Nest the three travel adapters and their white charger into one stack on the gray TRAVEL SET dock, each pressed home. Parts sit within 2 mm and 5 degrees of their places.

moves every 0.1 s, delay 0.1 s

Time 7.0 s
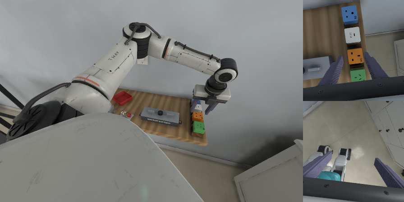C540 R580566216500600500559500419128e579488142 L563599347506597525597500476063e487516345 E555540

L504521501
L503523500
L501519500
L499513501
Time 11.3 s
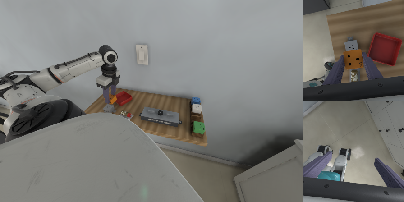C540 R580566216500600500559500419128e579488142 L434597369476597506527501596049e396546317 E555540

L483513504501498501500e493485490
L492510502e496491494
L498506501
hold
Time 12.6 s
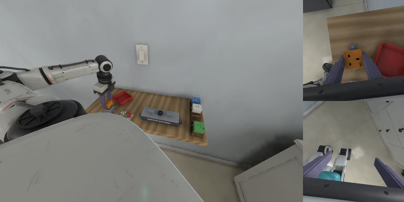C540 R580566216500600500559500419128e579488142 L428607370475597506524500597049e392540312 E555540

L500513500
L500513500
L499514500
L499515500
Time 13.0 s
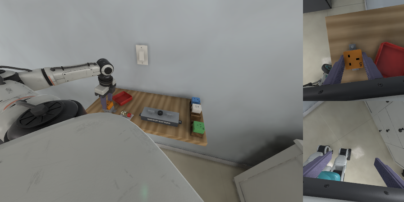C540 R580566217500600500559500419128e579488143 L428611370474596507524499597050e392539312 E555540

L499513500
hold
hold
L500508500
L500503500
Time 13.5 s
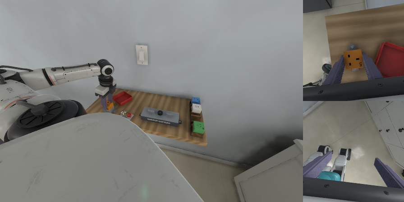C540 R580566217500600500559500419128e579489143 L427611371474596506524500597049e393539313 E555540

L500500500
L500498500
hold
hold
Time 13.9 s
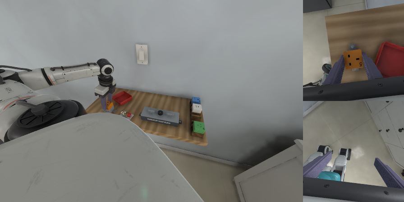C540 R580566216500600500559500419128e579488142 L428611370474596506524500597049e393539312 E555540

L500500500
hold
hold
hold
L500500500500500500513
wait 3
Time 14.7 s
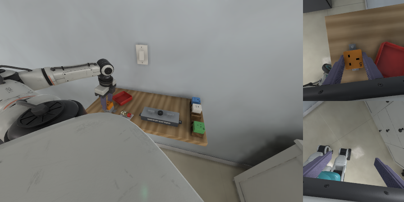C540 R580566216500600500559500419128e579488142 L428611370474596506524500597060e393539312 E555540

hold
hold
L500488500
L502476500
L512469500500501500500
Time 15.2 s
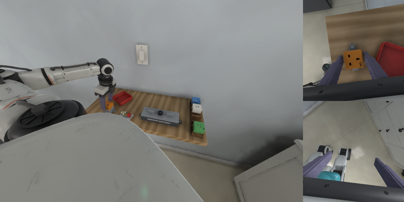C540 R580566216500600500559500419128e579488142 L428607370475596506524500597062e393538312 E555540

Re500501500 L524469501500502500500e509494515
L538478503500505500500e516494525
L548489504499509500500
L553495505500514500500
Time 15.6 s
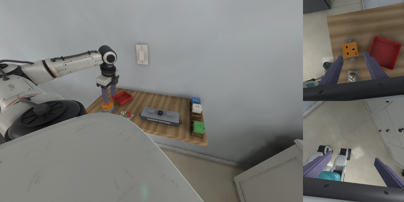C540 R580566216500600500559500419128e579488142 L437596371475597508528500596062e396537318 E555540

L553498504500518500500
L554499504500520500500
L554500505500520500500
L554500505500520499500
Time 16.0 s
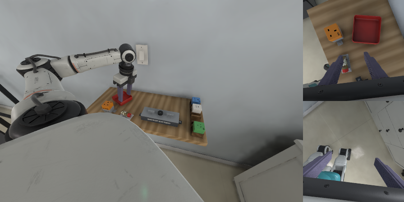C540 R580566216500600500559500419128e579488142 L464595373478596514554500584062e412537336 E555540

L554499505500520499500
L554499505500520500500
L555499505500520500500
L555500504500520499500
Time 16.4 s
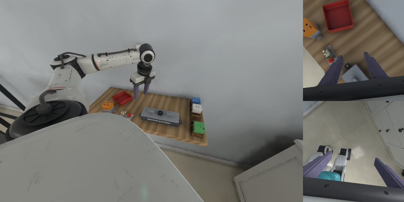C540 R580566216500600500559500419128e579488142 L485595375482597519574501567062e424538344 E555540

Re499500500 L554500504500520499500e539498514
L554499504500520499500
L554498504501520499500
L554499504501520499500
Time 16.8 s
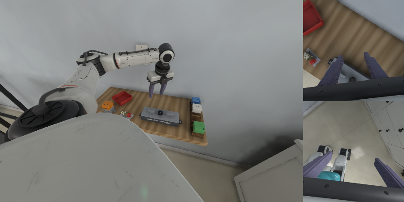C540 R580566216500600500559500419128e579488142 L509594377489597523591501541062e442538351 E555540

L555499504500520500500
L555499504500520500500
Re500500501 L555499504501520499500e541497499
L554499504501519499500e541497497
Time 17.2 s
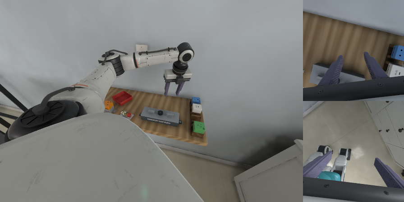C540 R580566216500600500559500419128e579488142 L533594379496597525599501512062e461539353 E555540

L554499503500519499500e543498494
L554502503500517499500
L553503504501513499500
L545506503501509499500
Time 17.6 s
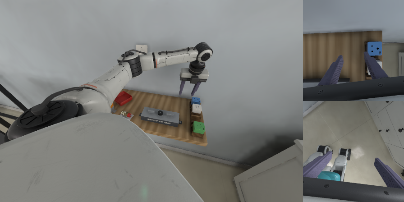C540 R580566216500600500559500419128e579488142 L556594381504597525599500484062e481538351 E555540

L536508502501505499500
L522509502
L511509502
L503506502
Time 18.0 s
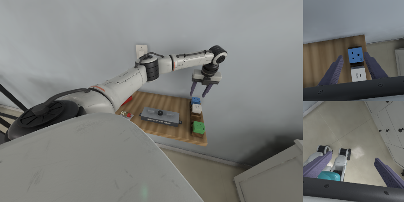C540 R580566216500600500559500419128e579488142 L572597382506597525597500475062e496539345 E555540

hold
L500500500
hold
L500502500
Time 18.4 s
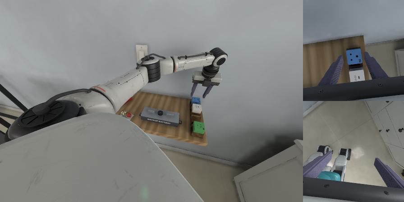C540 R580566216500600500559500419128e579488142 L573599382506597525597500476062e497540344 E555540

L500508501
L501515501
L501521501
L501523501
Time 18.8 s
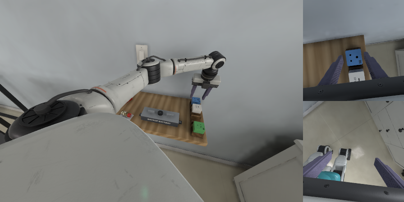C540 R580566216500600500559500419128e579488142 L573603382506597525597500476062e497541344 E555540

L500519500
L500513500
L500506500
hold
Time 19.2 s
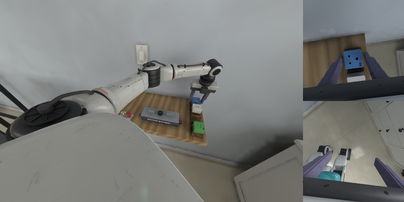C540 R580566216500600500559500419128e579488142 L573611383506597525597500476062e497545344 E555540

hold
L500500500500500500477
hold
hold
hold
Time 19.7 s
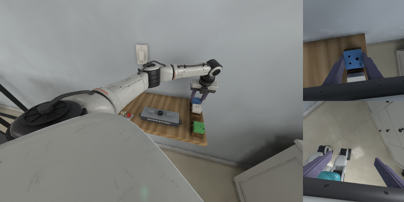C540 R580566216500600500559500419128e579488142 L574611383506597525597500476050e497545344 E555540

hold
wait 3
L500489500
L499478500
L494466500
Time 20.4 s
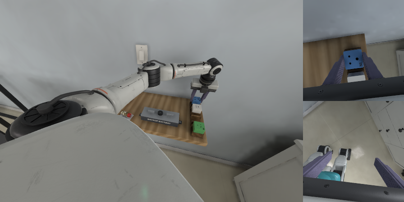C540 R580566216500600500559500419128e579488142 L573606383507597525597500476050e497544344 E555540

L487462499
L471468498500497500500e472486514
L455479497499492500500e459492517
L446490497499488500500e453498516
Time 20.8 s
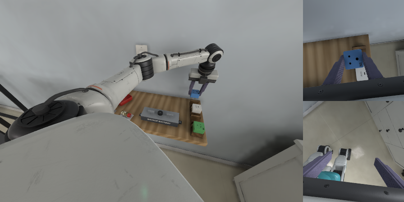C540 R580566216500600500559500419128e579488142 L561593382506596526598499481050e485538349 E555540

L444496496499484501500e455500511
L443499496499481501500e456500508
L443500496499479501500e456501505
L443500496499479501500e457501502
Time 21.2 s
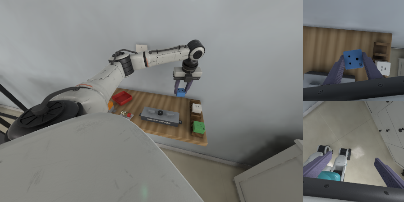C540 R580566216500600500559500419128e579488142 L537591380499596526600499507050e464538353 E555540

L443500496499479501500e457501499
L443500496499479501500e457500497
L443500496500479500500
L443500495500479500500
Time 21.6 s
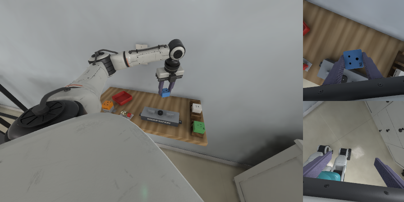C540 R580566217500600500559500419128e579488142 L512591378491597525593499537050e445538351 E555540

L442500495499479501500
L443499496499479501500
L444499496499479501500
L444500495500480501500
